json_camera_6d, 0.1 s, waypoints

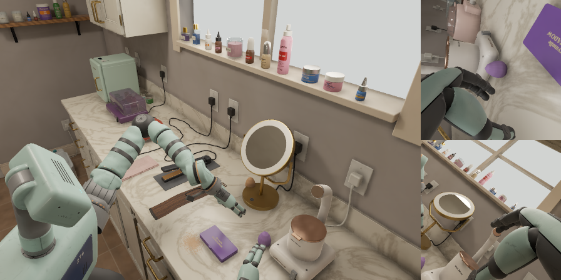R 98 295 633, 34 19 92, 27 -96 9, 81, tips 13 -10 103, 18 89 104, 3 90 105. L 80 247 986, 32 56 76, -76 -32 56, 53, tips 12 -6 105, 18 -72 105, 4 -72 105. Camera 809, -1 -85 -52
{"right": {"position": [0.098, 0.295, 0.633], "rotation": [-0.900, -0.220, 0.377, 0.273, -0.958, 0.093], "gripper": 0.081, "thumb": [0.013, -0.010, 0.103], "index": [0.018, 0.089, 0.104], "middle": [0.003, 0.090, 0.105]}, "left": {"position": [0.080, 0.247, 0.986], "rotation": [-0.561, 0.763, -0.321, -0.762, -0.324, 0.561], "gripper": 0.053, "thumb": [0.012, -0.006, 0.105], "index": [0.018, -0.072, 0.105], "middle": [0.004, -0.072, 0.105]}}

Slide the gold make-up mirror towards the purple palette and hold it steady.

{"right": {"position": [0.098, 0.295, 0.633], "rotation": [-0.897, -0.225, 0.380, 0.279, -0.956, 0.093], "gripper": 0.081, "thumb": [0.013, -0.010, 0.103], "index": [0.018, 0.089, 0.104], "middle": [0.003, 0.090, 0.105]}, "left": {"position": [0.099, 0.227, 1.006], "rotation": [-0.510, 0.839, -0.191, -0.754, -0.329, 0.568], "gripper": 0.053, "thumb": [0.013, -0.006, 0.105], "index": [0.018, -0.072, 0.106], "middle": [0.004, -0.072, 0.105]}}
